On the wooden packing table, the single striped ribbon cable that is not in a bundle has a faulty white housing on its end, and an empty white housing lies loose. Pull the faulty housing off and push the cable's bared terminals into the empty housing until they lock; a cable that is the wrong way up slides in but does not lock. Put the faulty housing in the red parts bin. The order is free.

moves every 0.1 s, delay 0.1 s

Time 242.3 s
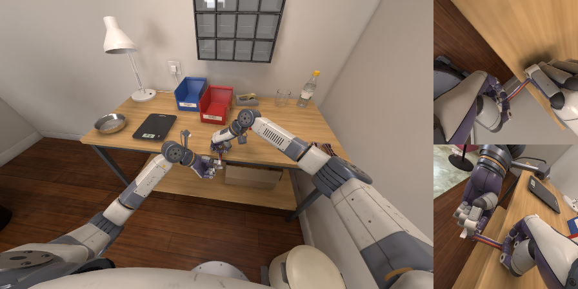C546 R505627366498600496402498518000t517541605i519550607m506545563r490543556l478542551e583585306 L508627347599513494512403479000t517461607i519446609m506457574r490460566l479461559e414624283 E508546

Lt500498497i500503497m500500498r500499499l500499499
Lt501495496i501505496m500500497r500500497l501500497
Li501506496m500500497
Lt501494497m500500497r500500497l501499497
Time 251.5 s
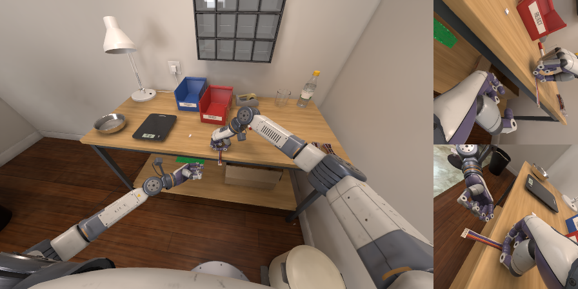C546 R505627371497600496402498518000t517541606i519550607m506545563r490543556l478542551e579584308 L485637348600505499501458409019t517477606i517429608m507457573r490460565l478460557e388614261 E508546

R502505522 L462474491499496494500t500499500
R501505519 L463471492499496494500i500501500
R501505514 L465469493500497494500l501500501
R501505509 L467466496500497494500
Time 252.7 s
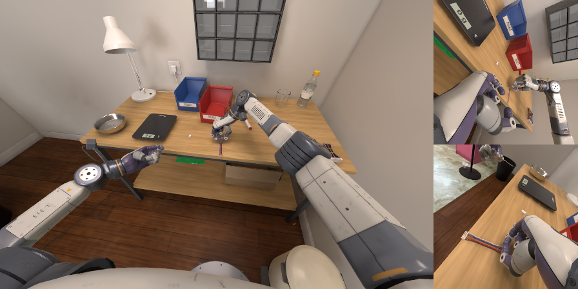C546 R506622382498598481400499510000t517542606i519550607m506545563r490543556l478542551e553569315 L451598345599487511504455411016t517475606i517431608m506457574r490460566l479460559e372595242 E508546

Rt504520485i504482485m500500499r500500499l500500499 L493479504e493486503
R501501500t504516488i504485488m500501497r500501498l500501498e504502500 L498491502e496493502
Rt503511492i503489492r500501498e504501500
Rt502507495i502493495r500501498l500501498
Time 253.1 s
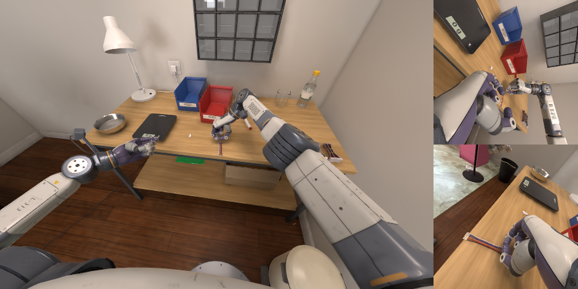C546 R506621381498598479400500509000t517542606i520550607m506545562r490543556l478542551e546565315 L449590347598485512505455411016t517475606i517431608m506457574r490460566l479460559e370589243 E508546

Rt501502497i501498498m500501498r500501498
Rt501499499i501501500m500499500r499501499
Rt501499499i501502500m500498503r500499502l501498502 L500500500
Rm500498506r500498504l501498504
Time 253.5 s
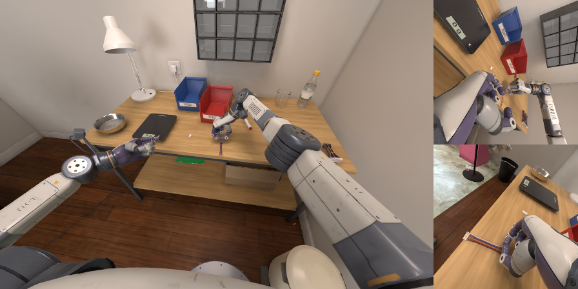C546 R506621381498598479400500509000t517540605i520551607m506546559r490544554l477543549e547565315 L449590347598485512505455411016t517475606i517431608m506457574r490460566l479460559e370590243 E508546

R502500500500501500500m500499506r500498505l501498505e511505502 B500500502
R506500500t501507496i501494496m500499505r500499504l501499504 B500500505
R512500500500502500500t503515490i503486490m500500502l501499502 B500500509
R516500499500503500500t503519486i503482486m500500499r500501499l500500499 B500500512
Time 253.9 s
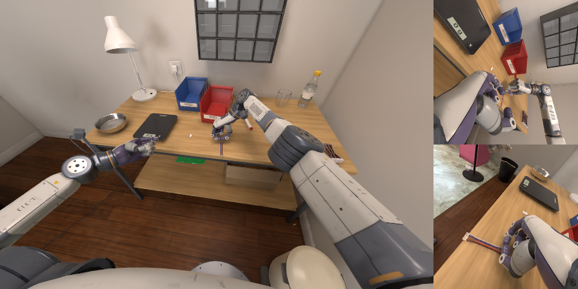C546 R507622381498598479400500509000t518540604i521552606m506544566r490542559l478541553e551566315 L449590347598485512505455411016t517475606i517431608m506457574r490460566l479460559e370590243 E508546

R519500499500504500500t503514490i502487490m500500497r500501497l500501498 B500500516
R522500498500504500500t503509494i503491494m500500497 B500500518
R524501497500504500500t502505497i502495497m500500497r500501498l500501498 B500500520
R525500497500504500500t501500499i501500499m500500497r500501498l500501498 B500500521
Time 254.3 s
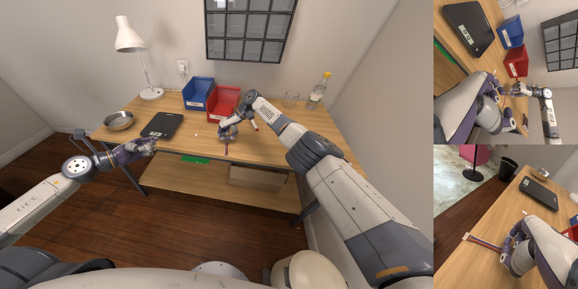C546 R514622381497598479401500514000t516541604i519551606m507544564r490543557l478541552e564571314 L448590347598485512505455411016t517475606i517431608m506457574r490460566l479460559e370590243 E508546

R525500497500505500500t501497501i501503501m500501498r500501498 B500500520
R523500497500505500500t500497501m500501501r499500500l501500500 B500500519
R522501497500504501500m500500503r500499503l501499502 B500500518
R518500497500503501500t501506497i501493497m500499505r500498504l501498503 B500500516
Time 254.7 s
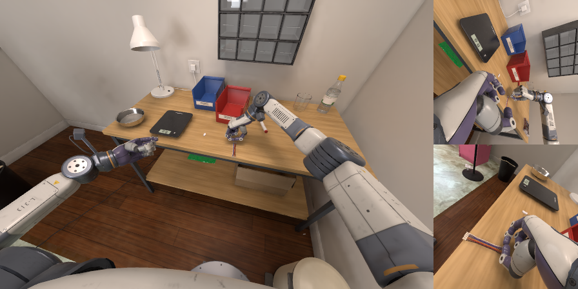C546 R524622380496598479402500520000t517539604i521553607m507545562r490543555l478542550e577574311 L448590347598485512505455411016t517475606i517431608m506457574r490460566l479460559e370590243 E508546

R515500497500502500500t502516490i502485490r500499503 B500500512
R511500498500502500500t500497502i498503502m500499507r500498506l500498505 B500500508
R506500499t500499502i498504502m500500508r500499507l500499507 B500500504
Rr500499506
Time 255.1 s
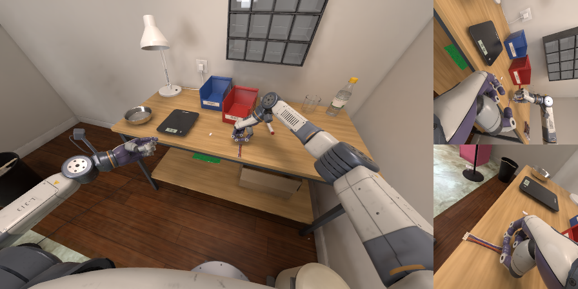C546 R530622378495598480403500524000t516541604i520550606m507544568r490541560l478540554e583576309 L448590347598485512505455411016t517475606i517431608m506457574r490460566l479460559e370590243 E508546

Ri500501501
Rt500502501i499499501
Rt501506496i500494496m500500499r500500499l501500499
Rt503515490i503486489m500500497r500500497l501500497
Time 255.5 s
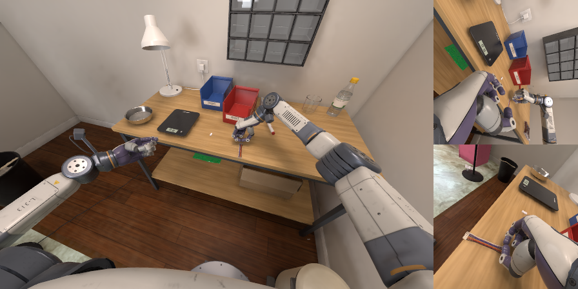C546 R531622378495598480403500524000t517540606i520554608m507544574r490540566l478539560e584576309 L449590347598485512505455411016t517475606i517431608m506457574r490460566l479460559e370590243 E508546

Rt504521483i505480483
Rt503516489i504485489m500500497r500500497l501500497
Rt502511492i503489492m500500497r500500497l501500497
Rt501507496i502494496m500500497
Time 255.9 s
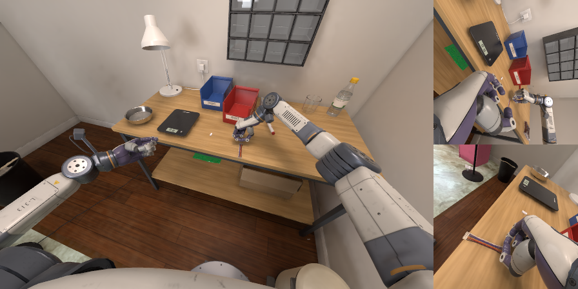C546 R531622378495598480403500524000t517542604i519551606m507544571r490540563l479540557e584576309 L448590347598485512505455411016t517475606i517431608m506457574r490460566l479460559e370590243 E508546

Rt500502498i501498498m500500497r500500497l500500498
Rt500497501i500503501m500500497r500500497l500500498
Ri497503501m500500497l500500498
Rr500501499l500501499 L500498501499499498500
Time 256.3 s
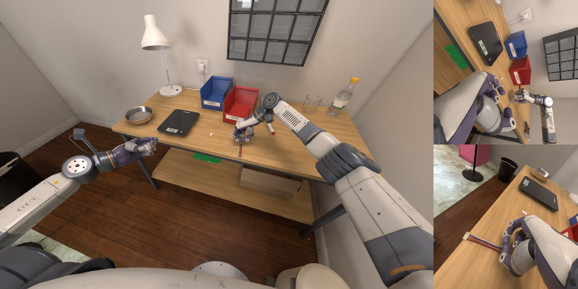C546 R531622378495598480403500524000t517541604i521552606m507544567r490540559l479540554e584576309 L448590347598485512505455411016t517475606i517431608m506457574r490460566l479460559e370590243 E508546

Rt500503498i500496498m499500500r499502500l500501500 L500495504497498494500
Rt502513492i502488492m500500501r499502501l500501501 L500491507494498489500
Rt503520486i504481486m500501500r500501500l500501500 L500488510491497485500
Ri504483487m500501497r500501498l500501498 L499485512489496481500
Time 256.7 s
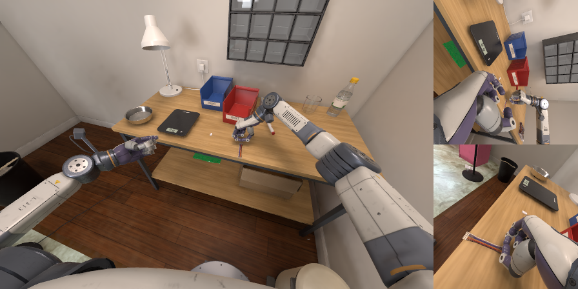C546 R531622378495598480403500524000t518541604i520552606m506544566r490541559l478541553e583576309 L448588349596478515503451413016t517475606i517431608m506457574r490460566l479460559e370591244 E508546

Rt503515491i504487491m500500497 L498482514487495476500
Rt502509494i502492495m500500497r500501497 L496481517484495471500
Rt501504497i501496498m500501497l500501498 L495480520481495468500
Rt501499499i501501500m500501497r500501498 L494481523478496465500
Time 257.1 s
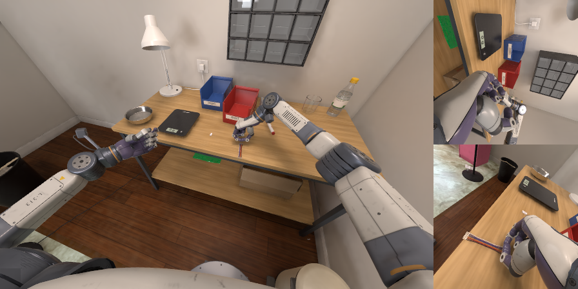C546 R531622378495598480403500524000t517542604i519551606m506545563r490542557l478542552e583576309 L448581354586456525492439421016t517475606i517431608m506457574r490460566l479460559e372593247 E508546

Rt500497501i500503502m500501499 L493482525475497461500
Rt500497501i500503501m500499503r500500501l501499501 L493485526474498457500
Rm500499505r500499503l501498503 L493488527472499454500
Rt501508496i501492495m500499505r500499504l501498504 L495492528469501452500
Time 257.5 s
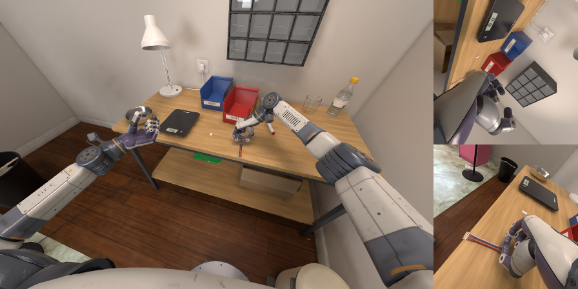C546 R531622378495598480403500524000t517539604i520554607m506545561r490543555l478542550e583576309 L443572366549429551455429445016t517475606i517431608m506457574r490460566l479460559e374596253 E508546

Rt503517489i503484488l500499502 L498497528467503451500
Rt504521485i504481485m500500499r499500500l500501500 L502502528465504449500
Rt503515490i503486490m500500497r499501497l500501498 L508506526464506448500
Rt502511493i503490493 L514509523463507448500
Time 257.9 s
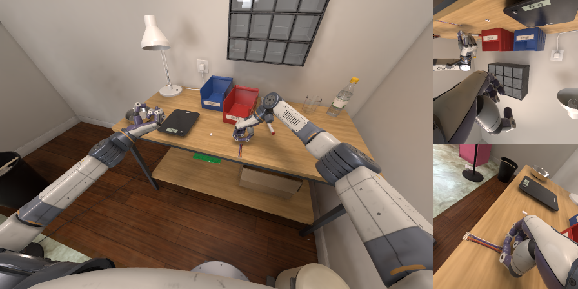C546 R531622378495598480403500524000t517542603i520551605m506544566r490542559l478541553e583576309 L440570378503442582413458474016t517475606i517431608m506457574r490460566l479460559e377599263 E508546

Rt502506496i502494496m500500497l500501498 L520512520462507449500e508500527
Rt501501499i501499499m500501497r500501498l500501498 L527513516461508449500e508497529
Rt500497501i500503501r500501498 L532512512460508450500e508495529
Rt499497501i497504502m500500501r500501500l501500500 L535512509457507452500e510494531
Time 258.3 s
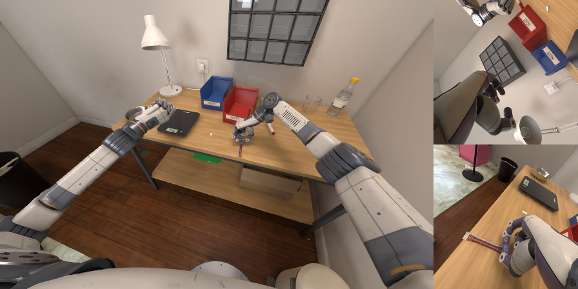C546 R531622378495598480403500524000t518541604i523551606m506545562r490543556l478542551e583576309 L447577388489497599402520490016t517475606i517431608m506457574r490460566l479460559e381600274 E508546

Rm500499504r500499502l501499502 L534512508456504457500e510490532
Rt501508496i501493496m500499505r500498504l501498503 L530511507456500463500e510486533
Rt503517489i503484488r500499503 L523509506457497470500e509483532
Rt504521486i503481485m500500501r500500501 L518507504460495477500e508481531
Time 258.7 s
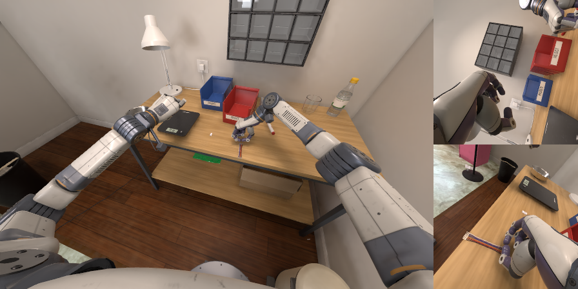C546 R531622378495598480403500524000t517540604i521553607m506544564r490542557l478541552e583576309 L462584391510555583429562468016t517475606i517431608m506457574r490460566l479460559e385597287 E508546

Rt503515490i502486490m500500497r500501497l500501498 L515504500462494482500e508480529
Rt503511493i503490493r500501497 L514501495465493485500e508479526
Rt502506496i502494496 L512498492467493488500e507479523
Rt502501499i501498499m500501497r500501498l500501498 L511496489470493491500e506479520
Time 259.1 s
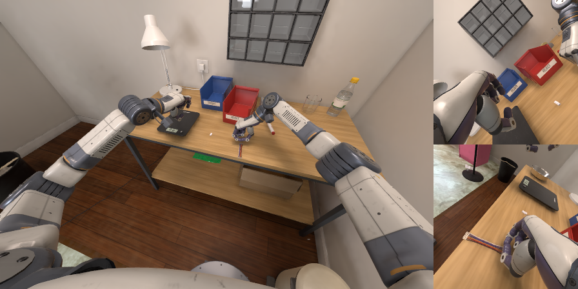C546 R531622378495598480403500524000t516542604i519552606m507544563r490543556l478541551e583576309 L469587389525586545450551430016t517475606i517431608m506457574r490460566l479460559e388589298 E508546

Rt501497501i500503501r500501498 L509494488472494493500e506479518
Rt500497501m500501500r500501500l501500500 L507493487475494494500e505480515
Ri499502501m500499504r500499503l501499503 L505493487479494496500e505483513
Rt500503499i500496499m500499506r500498504l501498504 L504493488482495498500e505486511
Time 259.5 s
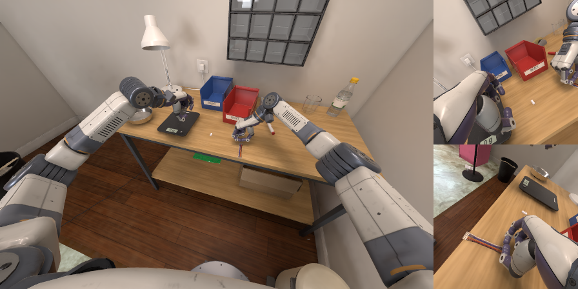C546 R531622378495598480403500524000t517540604i521553606m507545561r490543554l478542550e583576309 L473586384532593515461528412016t517475606i517431608m506457574r490460566l479460559e391581306 E508546

Rt502513493i502488493r500498504 L503493490485496499500e504486509
Rt504520486i504481486m500500501r500500501l500500501 L502494492488496499500e503488507
Rt503518487i504484487m500500497r500501498l500501498 L501495493491497499500e502491505
Rt503513491i504488491 L501497495494499499500e501495503
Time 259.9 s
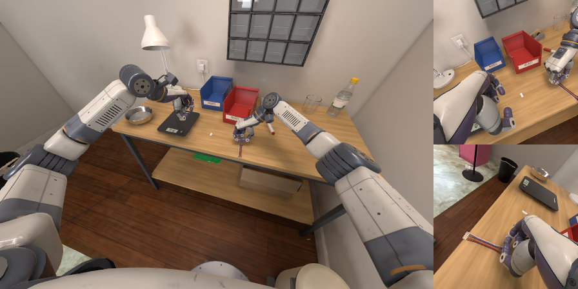C546 R531622378495598480403500524000t517541604i519552606m507544566r490541559l478540553e583576309 L474584379535594495468507406016t517475606i517431608m506457574r490460566l479460559e392575309 E508546

Rt502509494i503492494m500500497r500501497 L501498498497500500500
Rt501504497i502496497m500501497l500501498
Rt501499500i501501500r499501498 L500500500
Rt500497501i500503501m500501499
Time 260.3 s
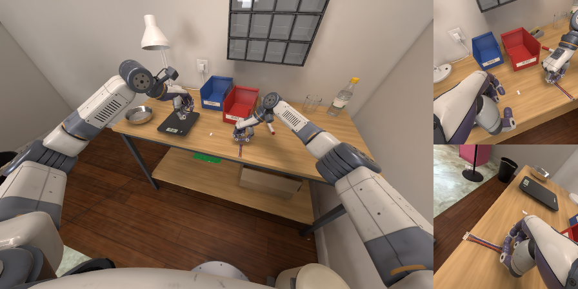C546 R531621378495598480403500524000t517542604i519552606m507544562r490543556l478542551e583576309 L475582377536593488470500405016t517475606i517431608m506457574r490460566l479460559e393574310 E508546

Rt500497501m500500502r500500501l501499501
Rm500499504r500499503l501499503
Rt502509495i502492495m500499505r500498504l501498504
Rt503518488i504483488r500499503
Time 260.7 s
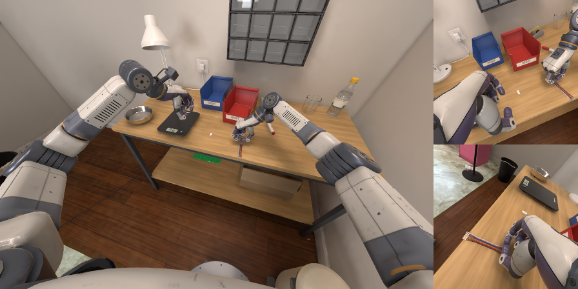C546 R531621378495598480403500524000t517539605i519554607m507545563r490543556l478541551e584576309 L475582377536593488470500405016t517475606i517431608m506457574r490460566l479460559e393574310 E508546

Rt504520486i503481486m499500500r500501500l501500500 L499499499
Rt502515491i500488492m500500497r500501497l500501498
Rt503510494i502491494
Rt503506496i502495496m500500497r500501498l500501498
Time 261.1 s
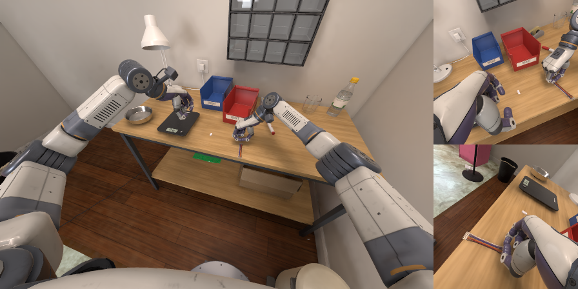C546 R531621378495598480403500524000t516542604i519551606m506544565r490543558l479541553e584576309 L474582376536593489470500405016t517475606i517431608m506457574r490460566l479460559e392574310 E508546

Rt502501499i501499499m500501497r500501498l500501498
Rt501498500i500502500 L503504503
R500499500498499500500t500493502i498506502m500499502r500499501l500499501 L511519513
R500498500497498501500t500486503i498514503m500499506r500499503l501499503 L520535523
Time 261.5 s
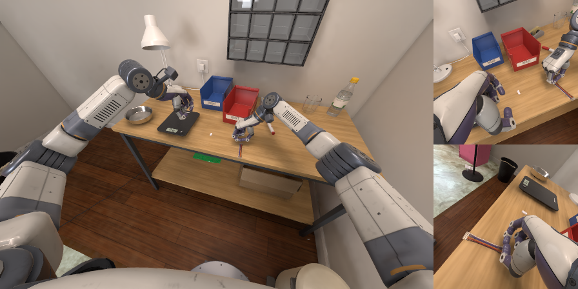C546 R531621378495598480403500524000t517541604i522552606m506545561r490543555l478542550e584576309 L474582377536593489470500405016t517475606i517431608m506457574r490460566l479460559e393574310 E508546

R500498501497498501500t500484503i498517502m500499511r500496508l501497507 L526543528
R501498501497498501500t500487503i498513501m500500508r500498509l501498507 L526544529
R500498500496498500500t499494500m500500506 L526545528501499500500
R500498501496498500500t500499499i499501499m500500504l500500503 L524545526
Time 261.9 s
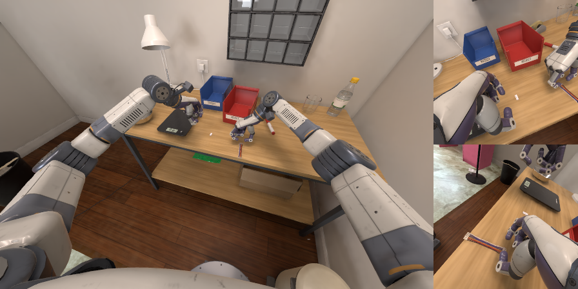C546 R531621378494597476402499522016t517525607i518569608m506544571r490540562l479539556e580574310 L484598387536593488469499405016t517475606i517431608m506457574r490460566l479460559e402580315 E508546

R500498501497499500500 L521542521
R501498500498499501500r500500501 L516536515
R500499500498499500500 L512528508
R500499500i500499500 L507519504
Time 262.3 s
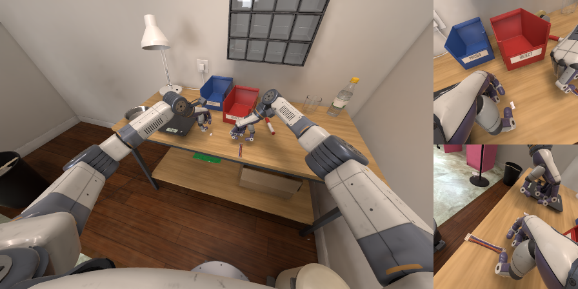C546 R531620378494596471402500520018t517524606i518570607m506544574r490540566l478539559e576572312 L492614396536593488470500405016t517475606i517431608m506457574r490460566l479460559e412587318 E508546

Rt500501500 L502510502
hold
hold
hold
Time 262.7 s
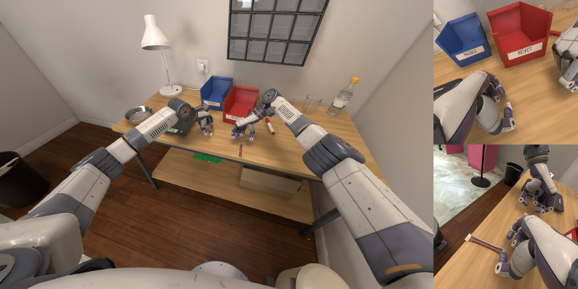C546 R531620378494595470402500519017t517525606i518569607m506544575r490540566l478539559e574571313 L494620397536593489470500405016t517475606i517431608m506457574r490460566l479460559e415589318 E508546

R500502500
R500511501500499500500
R500520502500498501500
R499520501
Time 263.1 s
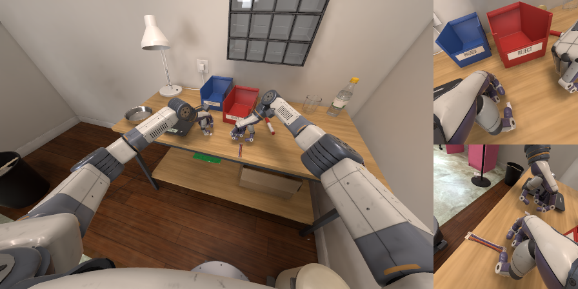C546 R531622379495595470402500518016t517525606i518569607m506544575r490540566l478539559e573571313 L494620397536593489470500405016t517475606i517431608m506457574r490460566l479460559e414589318 E508546

R499513501500499500500 L500500500
R500508500
R500506500
hold
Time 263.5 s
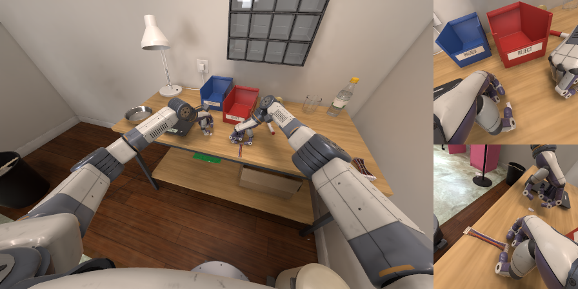C546 R531627379495595470401500517016t517525606i518569607m506544575r490540566l478539559e567572314 L494620397536593489470500405016t517475606i517431608m506457574r490460566l479460559e414589318 E508546

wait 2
Rt499500501i499500500
Rt500505501i500495501
Rt500509501
Rt500504500
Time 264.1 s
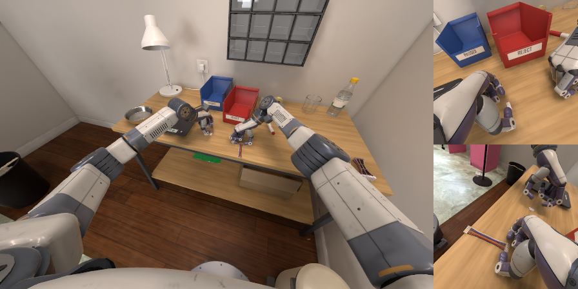C546 R531628379495595470401500517016t518525606i517568608m506544575r490540566l478539559e567572314 L494620397536593489470500405016t517475606i517431608m506457574r490460566l479460559e414589318 E508546

Rt500502500i501495500
Ri501495500
Rt499501500
Rt500503500i500499500
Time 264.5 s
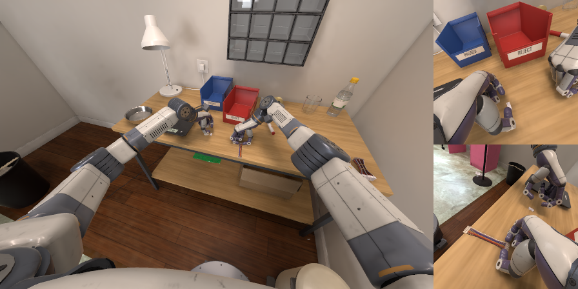C546 R531628379495595470401500517008t518530606i518563608m506544575r490540566l478539559e567572314 L494620397536593489470500405016t517475606i517431608m506457574r490460566l479460559e414589318 E508546

Rt500505498i501494497m500500499r500500499l500500499
Rt501511494i502488493m500500497r500500497l501500497
Rt501514493i503485491
Rt501512493i503486492m500500497r500500497
